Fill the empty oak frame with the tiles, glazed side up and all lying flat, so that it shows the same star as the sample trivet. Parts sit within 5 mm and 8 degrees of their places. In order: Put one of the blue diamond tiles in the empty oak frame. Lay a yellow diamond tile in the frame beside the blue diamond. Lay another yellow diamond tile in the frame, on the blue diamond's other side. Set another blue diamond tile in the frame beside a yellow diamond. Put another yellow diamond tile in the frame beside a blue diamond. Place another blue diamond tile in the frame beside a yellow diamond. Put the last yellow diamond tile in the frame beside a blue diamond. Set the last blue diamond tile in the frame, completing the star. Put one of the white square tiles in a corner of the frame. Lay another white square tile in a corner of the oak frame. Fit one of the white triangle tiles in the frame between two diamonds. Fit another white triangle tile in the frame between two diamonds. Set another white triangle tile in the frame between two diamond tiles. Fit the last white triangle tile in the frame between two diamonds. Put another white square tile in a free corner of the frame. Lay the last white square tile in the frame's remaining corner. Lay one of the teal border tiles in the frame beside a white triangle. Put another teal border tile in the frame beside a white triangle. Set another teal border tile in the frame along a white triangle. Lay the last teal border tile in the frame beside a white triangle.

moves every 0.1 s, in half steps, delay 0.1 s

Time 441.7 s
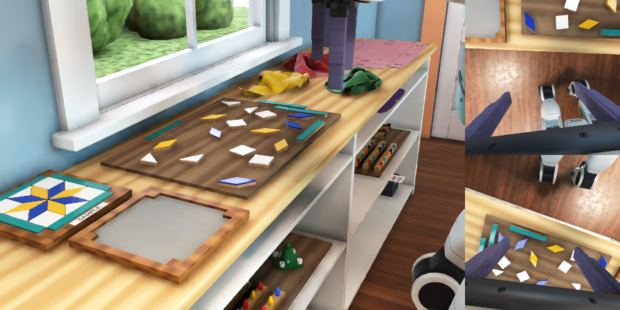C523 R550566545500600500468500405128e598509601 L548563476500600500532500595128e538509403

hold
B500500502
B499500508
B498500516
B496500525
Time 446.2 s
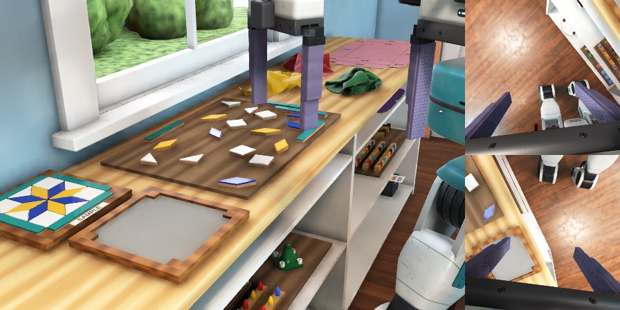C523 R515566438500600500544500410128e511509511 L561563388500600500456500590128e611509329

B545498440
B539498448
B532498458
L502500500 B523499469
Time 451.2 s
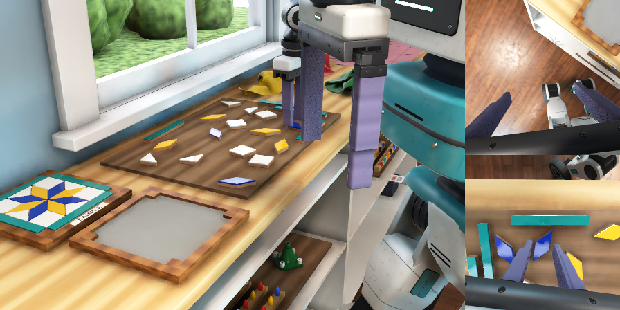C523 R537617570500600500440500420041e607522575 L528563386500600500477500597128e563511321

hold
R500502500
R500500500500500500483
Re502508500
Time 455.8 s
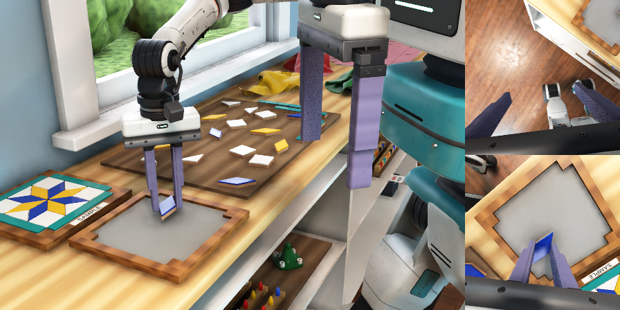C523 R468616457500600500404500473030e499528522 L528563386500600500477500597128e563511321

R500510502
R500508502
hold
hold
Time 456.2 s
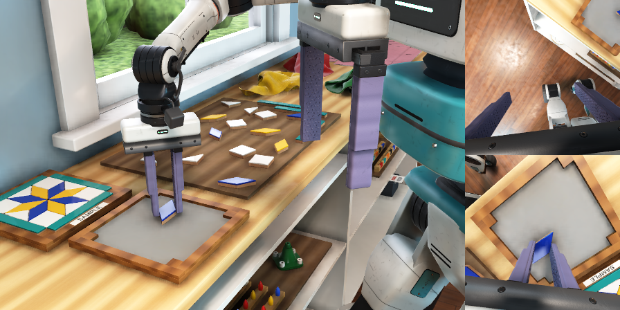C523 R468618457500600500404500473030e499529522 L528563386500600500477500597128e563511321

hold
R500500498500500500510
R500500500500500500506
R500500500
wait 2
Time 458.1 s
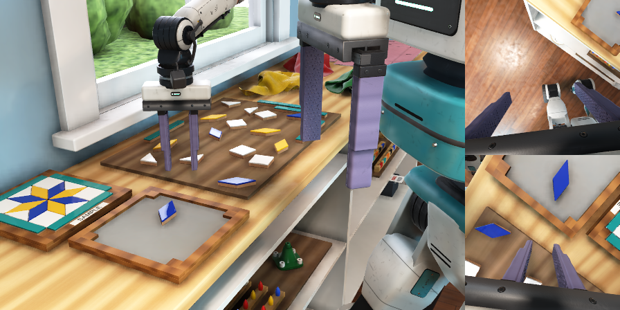C523 R473611493499600499400499501041e513523551 L528563386500600500477500597128e563511321

R513500604502524499500
R513500604502524499500
R511500604500522500500
R511500604500522500500
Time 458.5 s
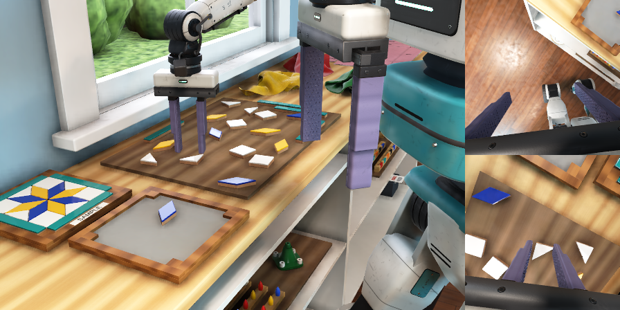C523 R475612516500600500402500519041e526524565 L528563386500600500477500597128e563511321

R511500604502524500500
R511500604502524499500
R511500604500524498500
R511500604500524500500
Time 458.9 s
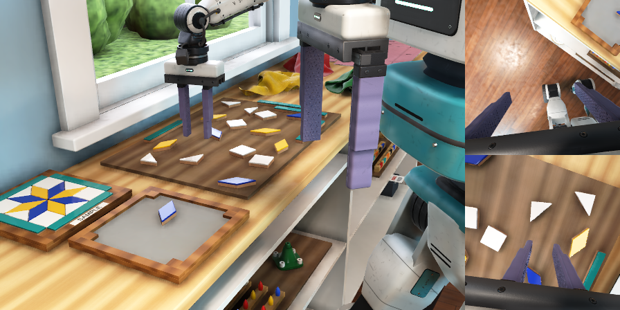C523 R478611539500600500407500537041e540524574 L528563386500600500477500597128e563511321

R513500604502524500500
R514500602502524500500
R511500604500524500500
R511500604500522500500
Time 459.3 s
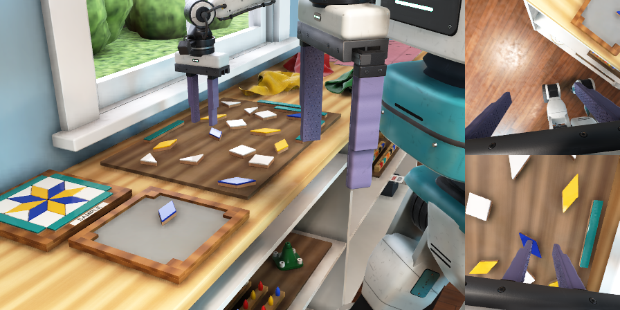C523 R481611562500600500415500553041e550524578 L528563386500600500477500597128e563511321

R511502597502522500500
R509506589502520500500
R507510572502516500500
R504516549502510500500
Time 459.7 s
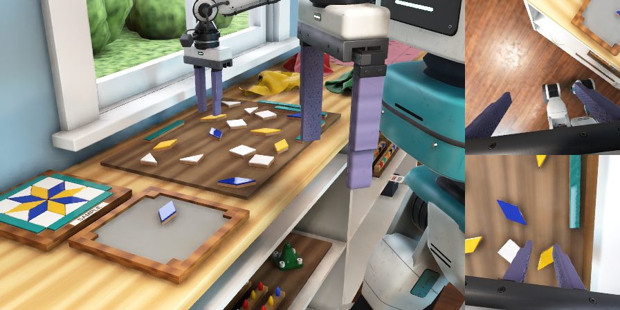C523 R483612583500600500425500566041e555524580 L528563386500600500477500597128e563511321

R503514528500506500500
R501508511
hold
hold
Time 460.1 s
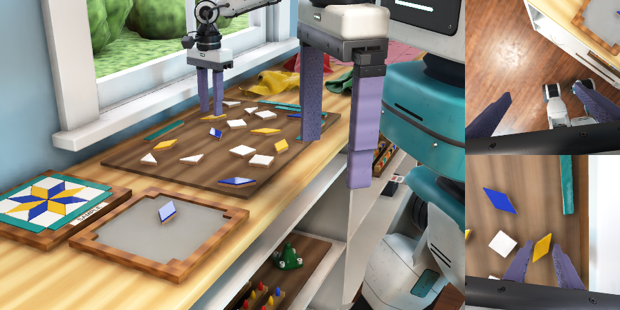C523 R483615588500600499427500569041e555524580 L528563386500600500477500597128e563511321

hold
R500510500
R501520502
R502520500500502500500
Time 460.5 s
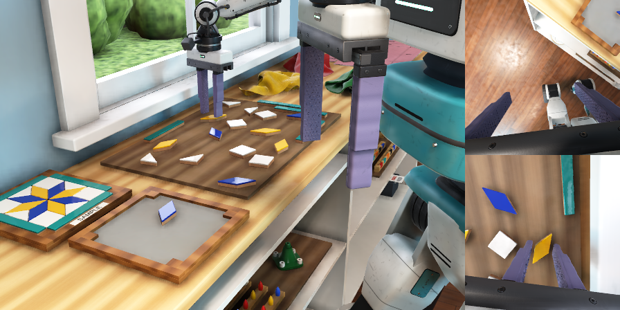C523 R484616588500600500427500569041e554524579 L528563386500600500477500597128e563511321

R500514500
hold
hold
R500500500500500500484
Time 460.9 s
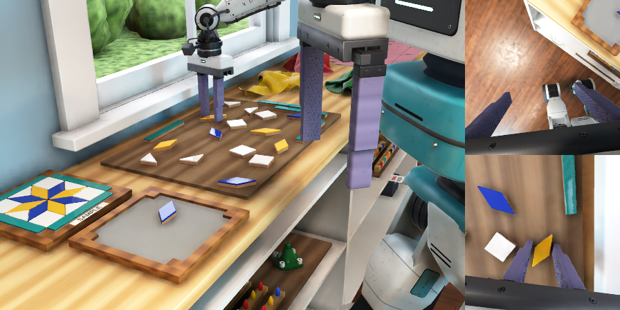C523 R484619588500600500428500569041e553525579 L528563386500600500477500597128e563511321

hold
hold
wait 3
R500498500
R500486500500500500494
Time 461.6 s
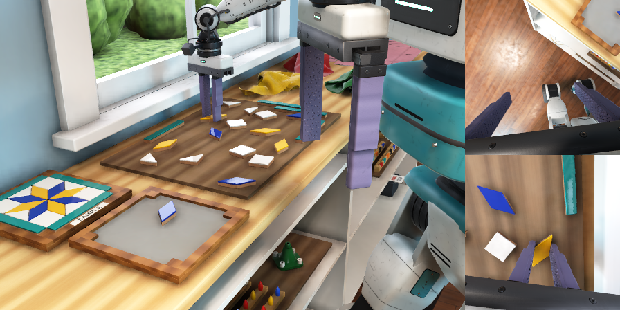C523 R484619588500600500428500569030e553525579 L528563386500600500477500597128e563511321

R499474498
R497470481500506500500
R492474457500512500500
R488486433500518498500
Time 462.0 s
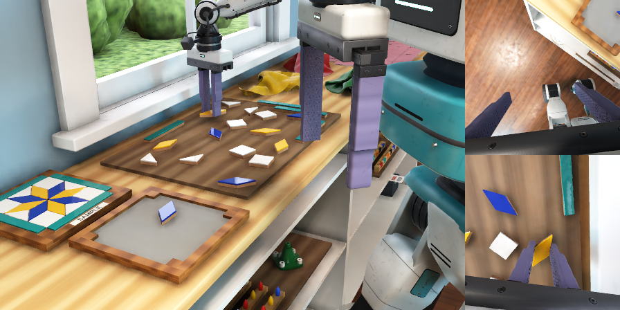C523 R483614586500600500429500571030e555524580 L528563386500600500477500597128e563511321

R484496416500524498500
R481500403500528500500
R481500396500528500500
R481500394498530500500
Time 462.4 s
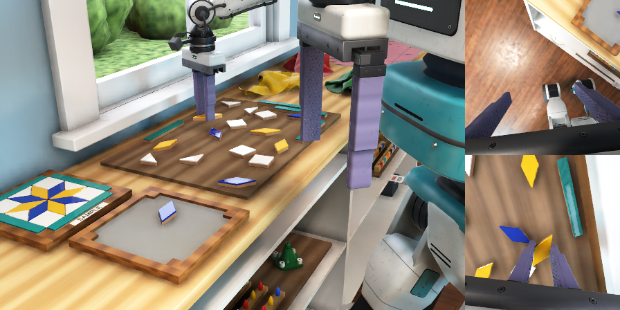C523 R480612569500600500442500582030e552525579 L528563386500600500477500597128e563511321

R481500394498530500500
R481500394500530500500
R481500394500530500500e446500476
R481500396498532501500
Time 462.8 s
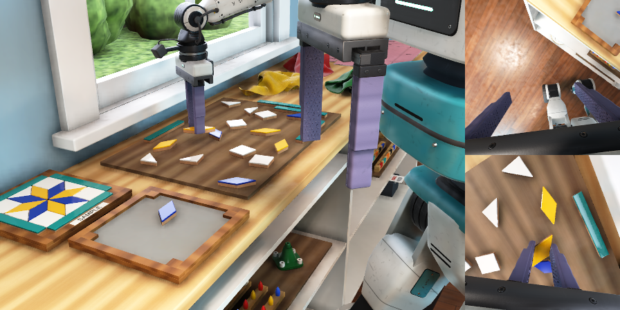C523 R476612546500600500462500592030e542526575 L528563386500600500477500597128e563511321

R479498396498532501500
R481500394500530500500
R481500394500530500500
R481500394500530500500
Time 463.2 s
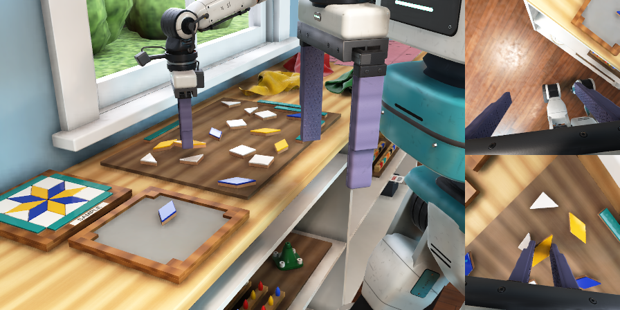C523 R471612522500600500484500599030e529526567 L528563386500600500477500597128e563511321

R481500396500530500500e438500441
R481500396500530500500
R479498396498532501500
R481500394498532501500
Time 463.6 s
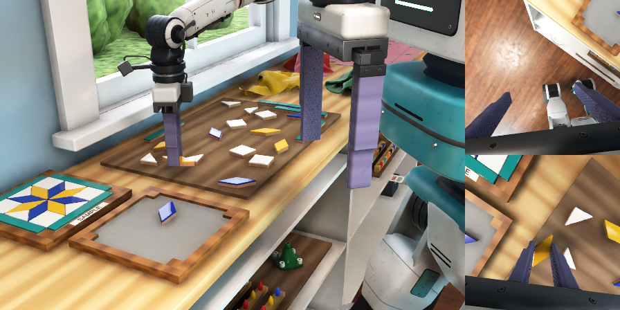C523 R467612499500600501507499600030e515527554 L528563386500600500477500597128e563511321

R481500396500530500500
R481500396500530500500
R481500396500530502500
R482502405500526502500
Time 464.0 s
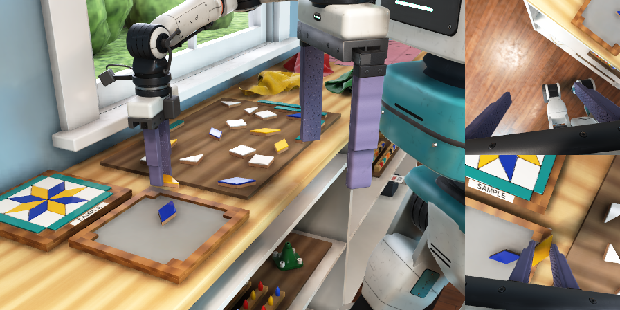C523 R463612476501600500531500595030e504529536 L528563386500600500477500597128e563511321

R483506418500522502500
R488510439498518501500
R493510461498512501500
R496506483
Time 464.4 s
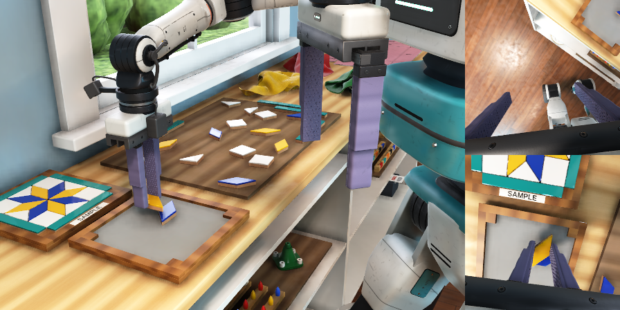C523 R459614458500600500547500588030e499532520 L528563386500600500477500597128e563511321

R497502495500500500500
hold
R502500500
hold
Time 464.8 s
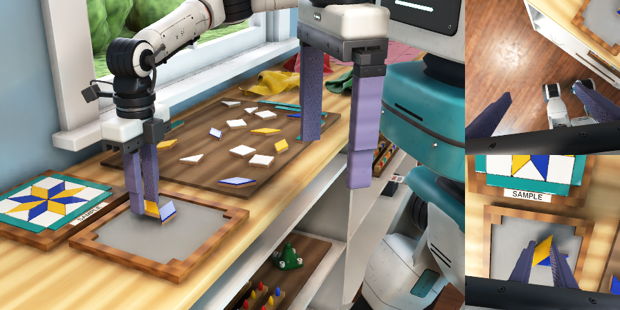C523 R459615455500600500549500587030e499532518 L528563386500600500477500597128e563511321

R500502500
R500506500500502500500
R500508500
R500508500
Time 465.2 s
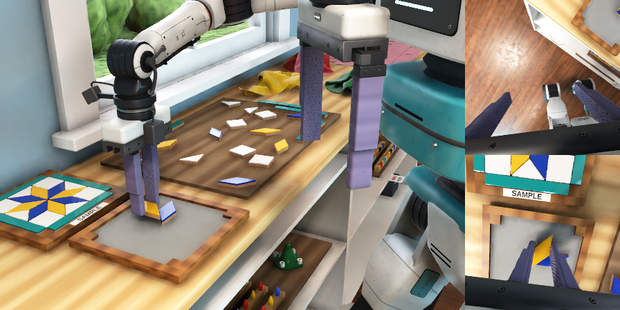C523 R459616456500600500549500587030e499533518 L528563386500600500477500597128e563511321

R502506500
R502504500
R502502500
hold
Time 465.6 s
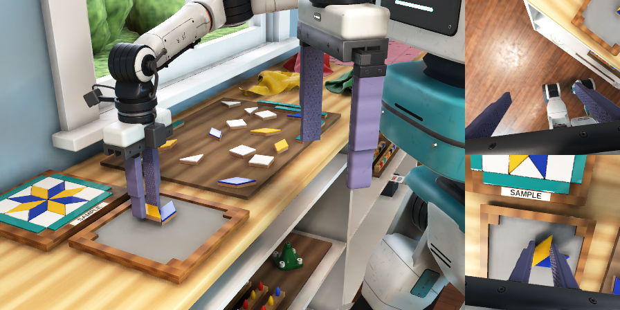C523 R459617456500600500549500587030e499533518 L528563386500600500477500597128e563511321

hold
R500500500500500500510
R500500500500500500506
hold
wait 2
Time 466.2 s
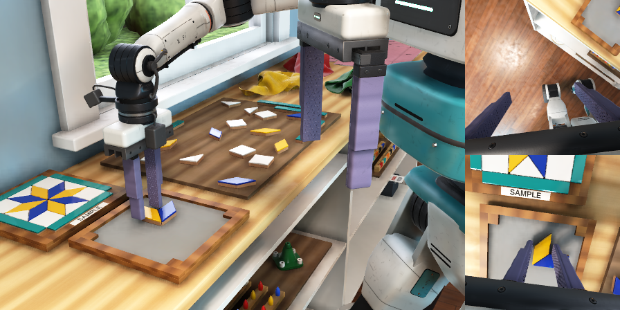C523 R460617456500600500549500587036e499533518 L528563386500600500477500597128e563511321

R500494500
R501486504500500500505
R510478517
R520474534500498500500
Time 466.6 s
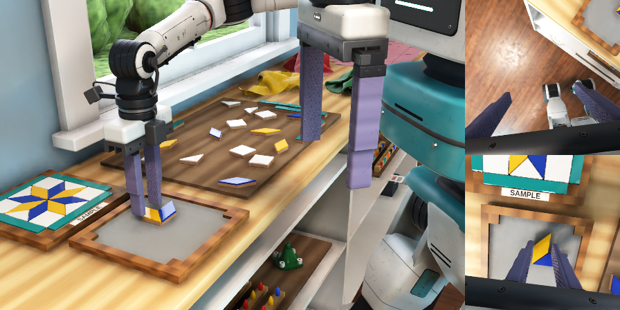C523 R460615456500600500549500587036e499533518 L528563386500600500477500597128e563511321

R533482558e515476565
R541492574500496498500e524484578
R549498584500496498500e534494587
R552500587e542494589
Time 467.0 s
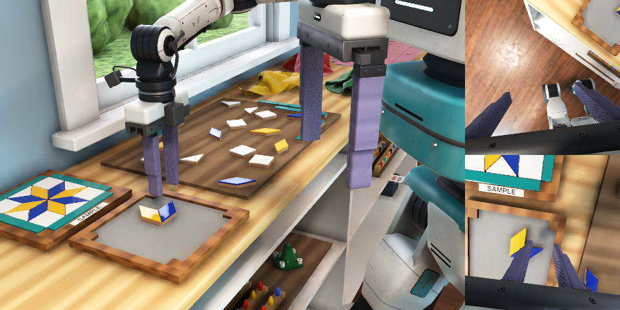C523 R467611470500600500547500588041e502529532 L528563386500600500477500597128e563511321

R554502590500496498500e548490588
R552500589e555494584
R554500590500496498500e561494579
R553500592
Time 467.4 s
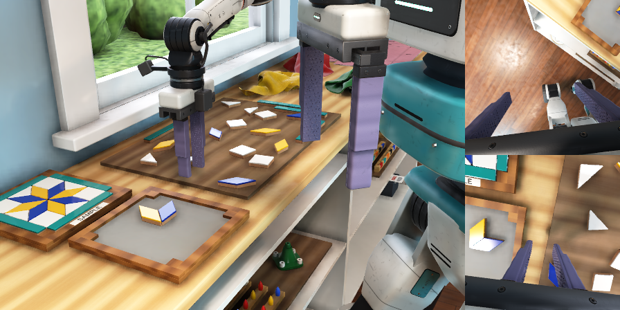C523 R479611489500600499545501589041e513528552 L528563386500600500477500597128e563511321

R551502591502496499500
R550500589 L500498500
R554500590500496498500
R553500592
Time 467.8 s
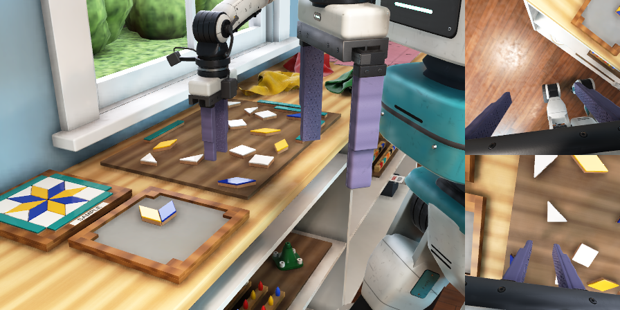C523 R491612509500600500543500590041e530526568 L528563386500600500477500597128e563511321

R554500590500496500500
R552502589
R552500589502496499500
R552500589502496499500
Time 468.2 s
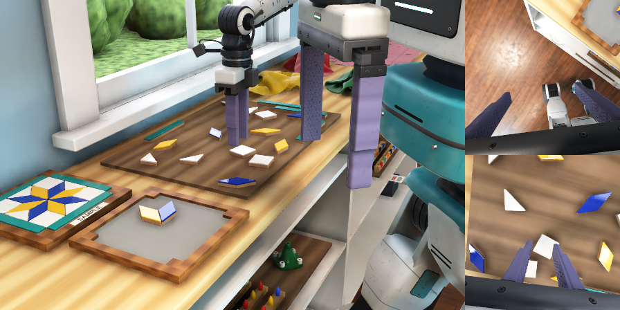C523 R502612529499600499540501592041e553525579 L528563386500600500477500597128e563511321

R551500591500496498500
R552500589
R548504582500498500500
R542508570502496500500
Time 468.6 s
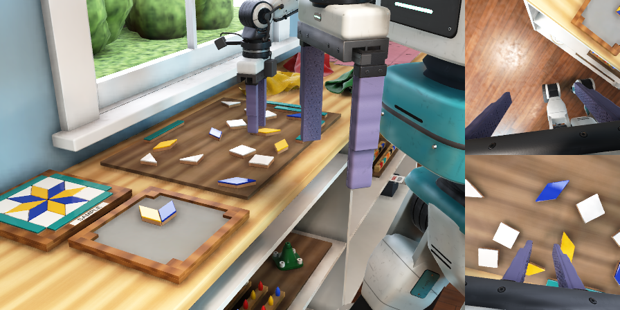C523 R514612549500600499538501593041e575523582 L528563386500600500477500597128e563511321

R531514551
R518516533
R508512516
R503504505
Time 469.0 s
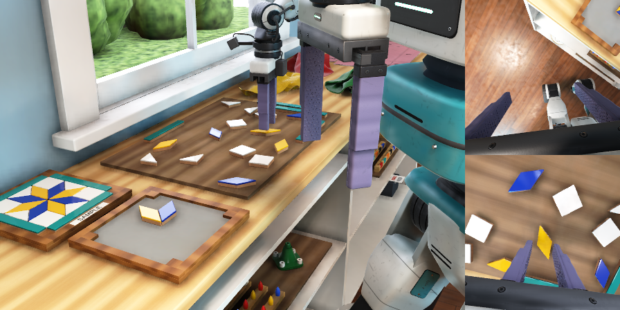C523 R520614559500600500536500593041e586520581 L528563386500600500477500597128e563511321

hold
hold
R500512500e498508501
R500522500
R500520500
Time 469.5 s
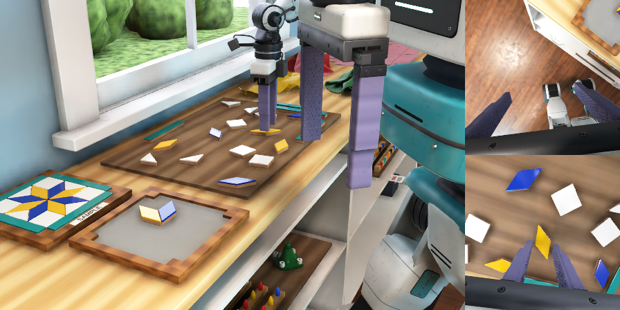C523 R520616559500600500536500593041e586521581 L528563386500600500477500597128e563511321

R502512500
hold
R500502500
R500500500500500500484
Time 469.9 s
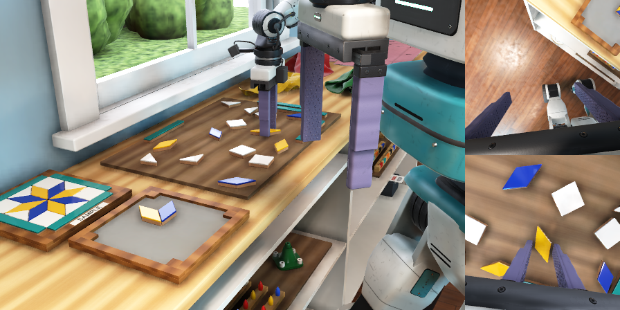C523 R520619559500600500536500593041e585521582 L528563386500600500477500597128e563511321

R500500500
hold
hold
hold
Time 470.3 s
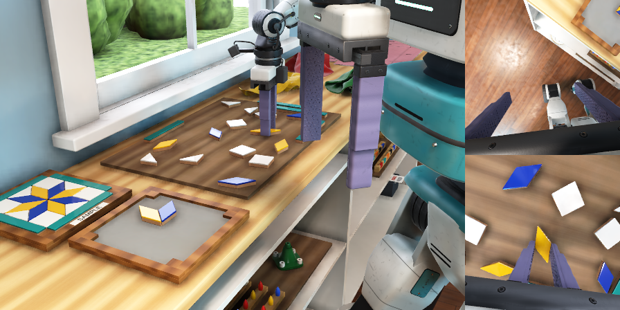C523 R520619559500600500536500593030e585521582 L528563386500600500477500597128e563511321

hold
R500498500500500500494
R500486500
R499474498
R493472480500496500500
R483476459500492500500
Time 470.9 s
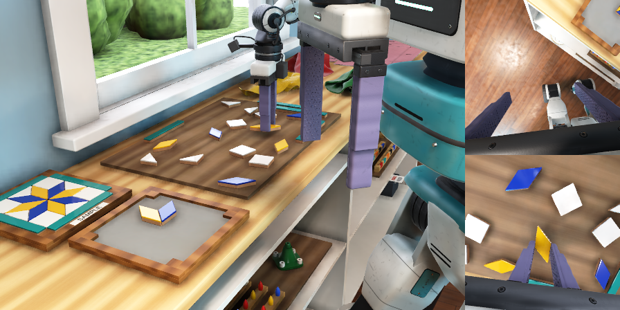C523 R520615559500600500536500593030e586521581 L528563386500600500477500597128e563511321

R473486435500488500500
R466496419498486500500
R462500406498484500500
R459500399500482500500
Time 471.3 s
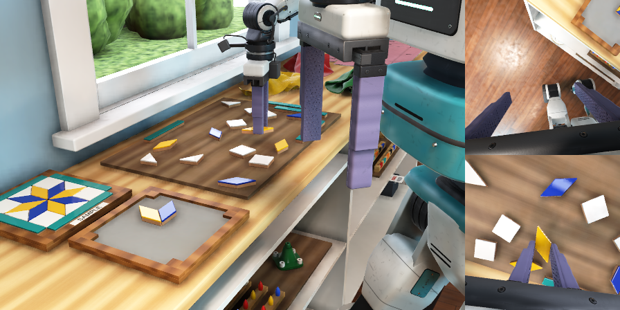C523 R514613544500600500527500596030e576522582 L528563386500600500477500597128e563511321

R458500397500482500500
R457498399500482500500
R459498399498482500500
R459500399498482500500e391508456
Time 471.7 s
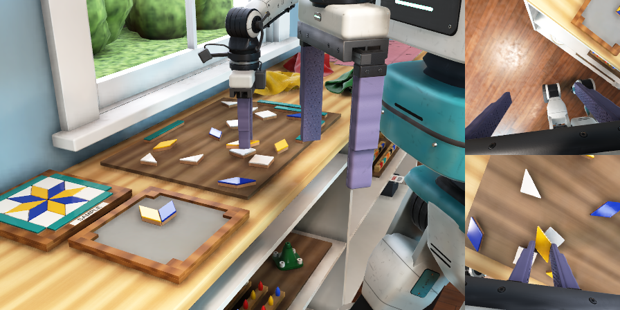C523 R504612521500600501513499599030e552525579 L528563386500600500477500597128e563511321

R457500399500482502500
R457500399500482502500
R460500397498484500500
R459500399498484500500
